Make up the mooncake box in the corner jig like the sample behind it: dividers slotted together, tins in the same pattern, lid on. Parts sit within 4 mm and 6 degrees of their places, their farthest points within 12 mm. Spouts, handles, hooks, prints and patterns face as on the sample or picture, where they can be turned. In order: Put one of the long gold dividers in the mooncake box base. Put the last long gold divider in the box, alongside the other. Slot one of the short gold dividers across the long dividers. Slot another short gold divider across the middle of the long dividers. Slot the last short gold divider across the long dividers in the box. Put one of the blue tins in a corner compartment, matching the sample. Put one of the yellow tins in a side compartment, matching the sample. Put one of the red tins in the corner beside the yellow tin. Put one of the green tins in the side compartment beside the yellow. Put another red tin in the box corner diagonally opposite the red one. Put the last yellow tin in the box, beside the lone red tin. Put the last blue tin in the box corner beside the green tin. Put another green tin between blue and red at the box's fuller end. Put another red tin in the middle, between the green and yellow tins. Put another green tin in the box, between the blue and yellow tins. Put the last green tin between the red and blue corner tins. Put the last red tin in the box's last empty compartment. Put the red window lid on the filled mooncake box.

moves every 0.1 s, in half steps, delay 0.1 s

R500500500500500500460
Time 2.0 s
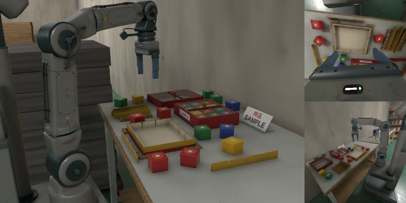C515 R491546514500600500452500587110e430506454

R509502492500500500460
R521504479500502500460
R542516457500504500460
R559530440500506500460
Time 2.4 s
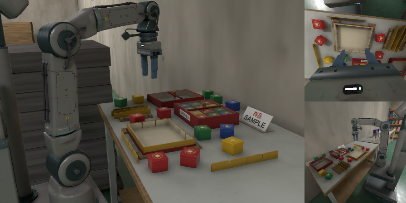C515 R495548510500600500453500588033e431506453

R571544429500506500480
R575550425500506500500
R575554425500506500500
R574554424499506499500
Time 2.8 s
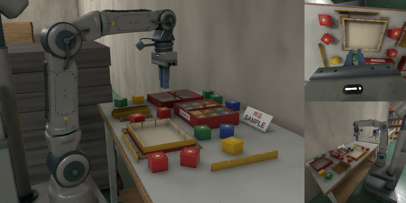C515 R510558495499600500456500590013e433506453

R572556425499506499500
R572556425500506500500
R574558426500506500500
R574558426500506497500
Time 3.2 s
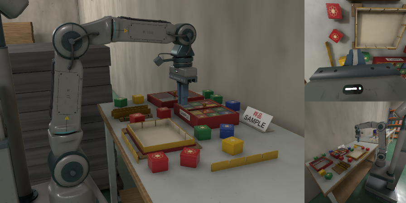C515 R525569480499600500460500592013e441507455

R572558428500506497500
R571558426499506499500
R572560428500506500500
R572562428500506500500
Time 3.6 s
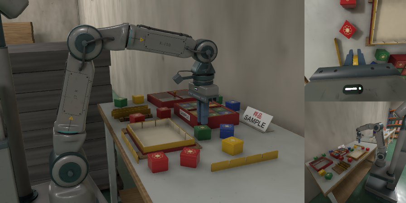C515 R539581465500600500464500593013e453510456

R569562430499506499500
R565560434499506499500
R554550447
R538540461
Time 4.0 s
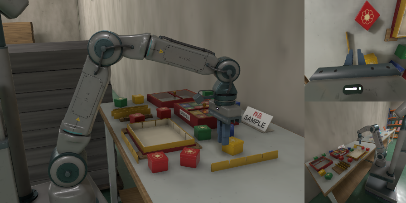C515 R552593451499600500468500595013e467515456

R520524480501502499500
hold
hold
hold
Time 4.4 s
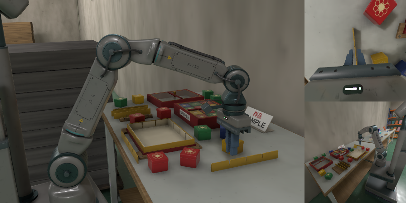C515 R555597448500600501468499595013e470516456

R500500500
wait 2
R501502501
R510512502
R520526504
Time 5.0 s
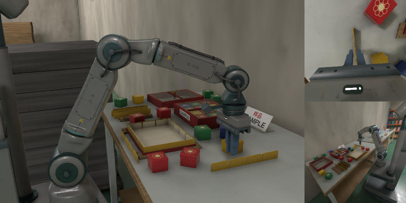C515 R555597449500600501468499595013e470517456

R515538502
R507542502
R500532500
R500518500
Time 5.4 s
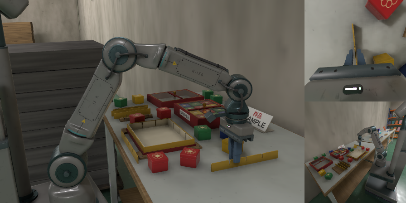C515 R558605449500600501468500595013e474519456

hold
hold
R500500500500500500487
hold
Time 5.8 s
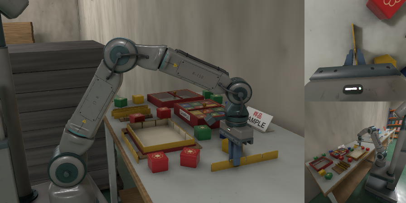C515 R557606449500600501468499595002e474519456

hold
hold
R500496500
R500480500
R499462501500496500500
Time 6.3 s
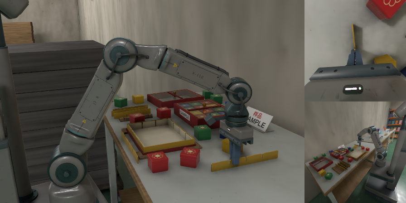C515 R557605449500600501468499595002e474518456

R488448513500488500500
R474448528500478500500
R464456540499468499500
R459468544499462501500
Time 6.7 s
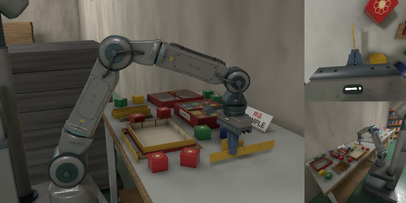C515 R554595453500600500458500591002e467515456

R456478547499460501500
R457484548500462500500
R457488548500462500500
R457492548500460500500
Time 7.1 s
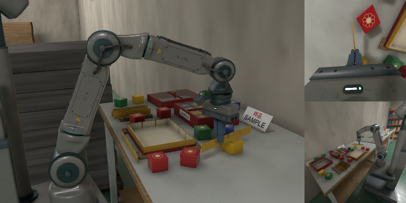C515 R546591462500600500435500576002e459512457

R456494547500460500500
R456494547501462501500
R456496547501462501500
R457498548500460500500
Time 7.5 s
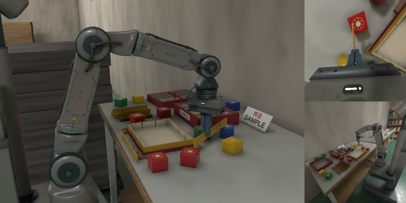C515 R537590472500600500417500555002e452510457

R456498547500460500500
R457500548500460500500
R456500547500462500500
R456502550500462500500
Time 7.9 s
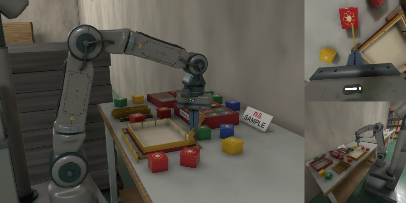C515 R528590482500600500404500530002e446508456

R456502547500462500500
R457504548500460500500
R456504547500460500500
R457506548501460501500
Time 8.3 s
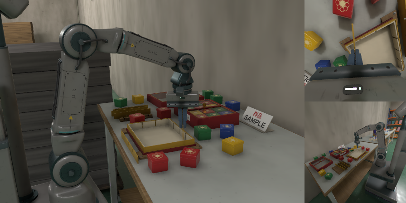C515 R519590492500600500400500502002e442507456

R458508546501462501500
R459510544500464500500
R467512538500470500500
R476516527500478500500
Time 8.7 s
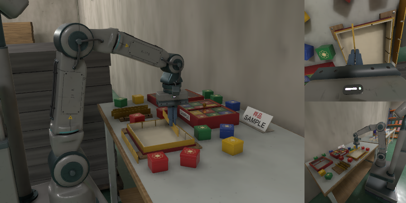C515 R511592501500600500403500476002e439507457

R488516513500488500500
R497512505
R500506500
hold
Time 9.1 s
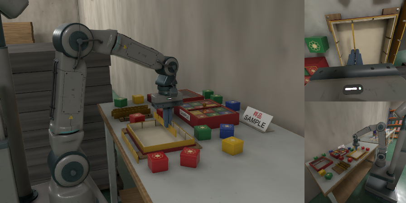C515 R509595504500600500405500468002e440507457

hold
hold
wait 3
R503502495
R503504489
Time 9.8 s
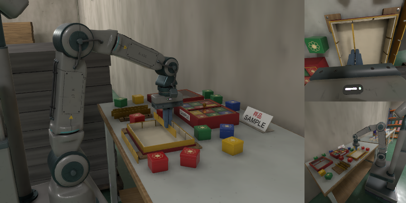C515 R509595504500600500405500469002e439507457

R503510489
R502512493
R503512497499500501500
R501508499
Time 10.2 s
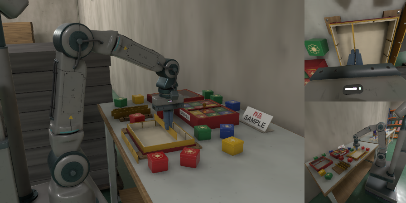C515 R509597502500600500405500469002e440507457

R503504500
R506502500
R507502502
R507502502
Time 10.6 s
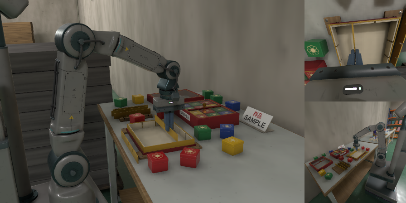C515 R510598502499600500405499469002e441508458

R501504501
R496506498
hold
R496506498
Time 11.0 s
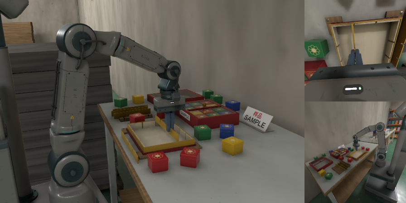C515 R510598502500600499405500468002e441507458

hold
hold
R497502500505502503500
R497498500510502505500
R494498500
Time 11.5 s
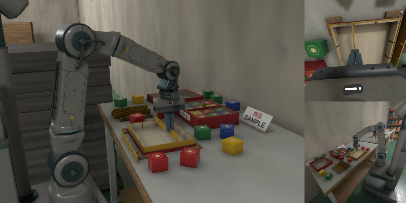C515 R510598502500600500405500468002e441507458

R492500499
R494504500
R503502500
R507500502
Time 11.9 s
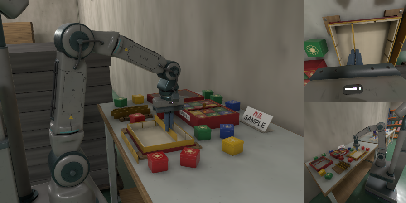C515 R509598502499600503405500469002e440507457

R508500503
R501504501
R497506500
R496504498
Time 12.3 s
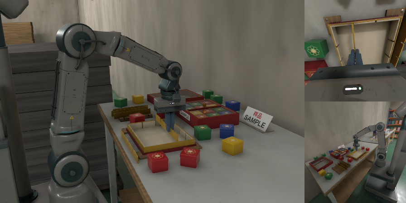C515 R510598502498600503405499469002e441508458

hold
hold
R500514500
R500526500
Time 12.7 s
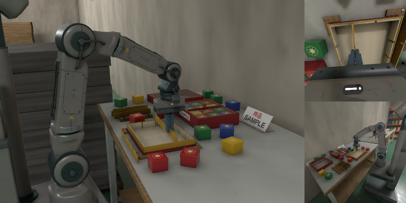C515 R510599502498600503405499469002e441507458

R500534500
R500530500
R500522500
hold
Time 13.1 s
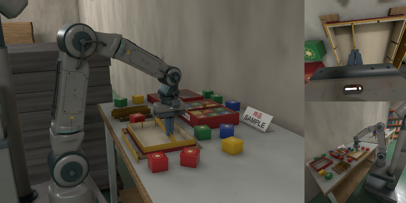C515 R510602502499600504405500469002e442508458

hold
R500506500
R500492500494498500500
R500484500490498498500
R500482500489500497500
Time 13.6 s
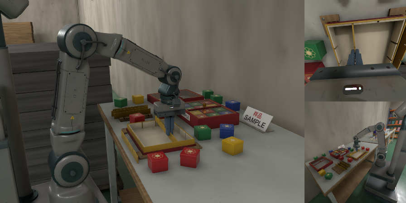C515 R510601502499600501405499468002e442508458

R500486500492500497500
R500490500492500497500
hold
R500500500496500498500
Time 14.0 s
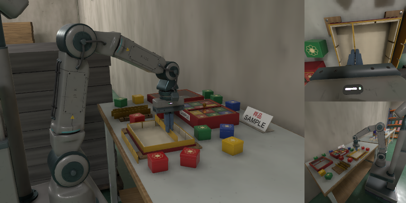C515 R510599502501600495405499468002e442508459

R500504500
R499504501497500500500
R500502500497500500500
hold
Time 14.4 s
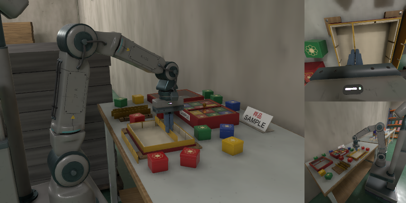C515 R510599502501600493405499468002e442508459

R500500500
hold
R500502500
R500512500
R500522500
R500528500
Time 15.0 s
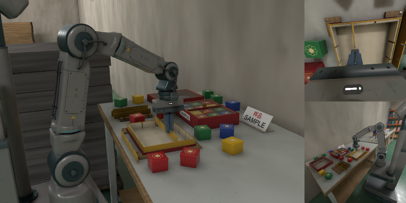C515 R510601502502600493405499468002e443508460

R500524500
R500516500
hold
hold
